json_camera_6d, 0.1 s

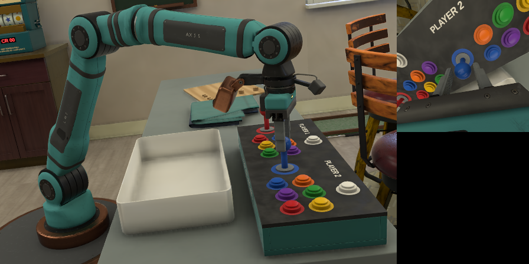R 194 23 982, 11 94 32, -37 34 -87, 45. Base. Camera 1238, -12 -94 -32
{"arm": {"position": [0.194, 0.023, 0.982], "rotation": [0.922, 0.020, -0.386, -0.370, 0.337, -0.866], "gripper": 0.045}, "base": [0.000, 0.000, 0.000]}

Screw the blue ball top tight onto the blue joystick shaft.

{"arm": {"position": [0.191, -0.005, 0.973], "rotation": [0.922, 0.020, -0.387, -0.371, 0.337, -0.865], "gripper": 0.045}, "base": [0.000, 0.000, 0.000]}
